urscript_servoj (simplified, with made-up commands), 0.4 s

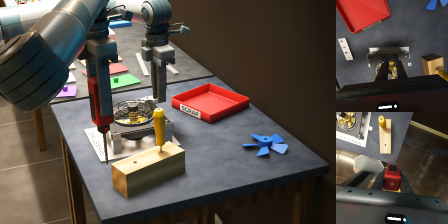R joints 145 66 -115 134 -57 95 -125, 368 -332 277, 1 0 -100, 17 -99 0, 42. L joints 92 12 -84 88 92 -97 83, 613 -16 133, 0 0 -100, 12 -99 0, 23. Torso joints 598. Base. Camera 139 -1435 777, 30 86 -42, 94 -35 -3
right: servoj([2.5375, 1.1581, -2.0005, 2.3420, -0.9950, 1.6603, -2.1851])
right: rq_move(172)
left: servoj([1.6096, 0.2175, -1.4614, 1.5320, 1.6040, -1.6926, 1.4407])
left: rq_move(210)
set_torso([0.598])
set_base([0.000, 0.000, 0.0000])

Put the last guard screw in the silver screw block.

right: servoj([2.5366, 1.1559, -2.0003, 2.3437, -0.9950, 1.6574, -2.1823])
right: rq_move(193)
left: servoj([1.5739, 0.0890, -1.4978, 1.4323, 1.5610, -1.6399, 1.4651])
set_torso([0.600])
set_base([0.000, 0.000, 0.0001])
